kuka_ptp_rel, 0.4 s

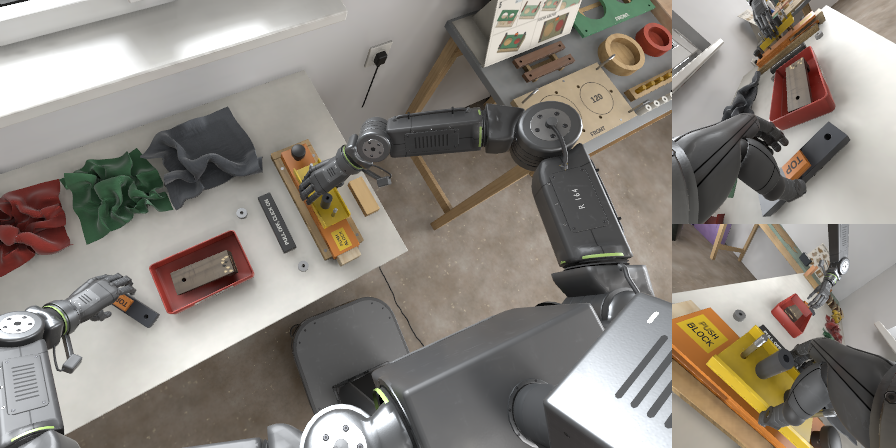R joints 90 19 -115 85 122 -35 -56, 492 42 87, 8 1 -100, -17 99 0, 64, tips 13 2 104, 18 79 105, 4 79 105, -11 78 102, -23 74 92. L joints 61 81 -93 65 143 -59 -100, 410 533 43, 0 0 -100, -53 85 0, 48, tips 13 -9 104, 18 -69 105, 3 -70 105, -10 -70 102, -23 -72 92. Torso joints 791. Base. Camera 244 231 866, 20 -23 -95, -36 -92 15

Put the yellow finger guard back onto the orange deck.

R: PTP_REL {A1 -2.20, A2 -0.55, A3 -0.07, A4 -1.61, A5 -0.54, A6 0.70, A7 -1.22}
R: GRIP(49.4)
L: PTP_REL {A1 -0.22, A2 -0.21, A3 -0.06, A4 -0.27, A5 0.24, A6 0.11, A7 -0.29}
SET_torso({t1 1.9})
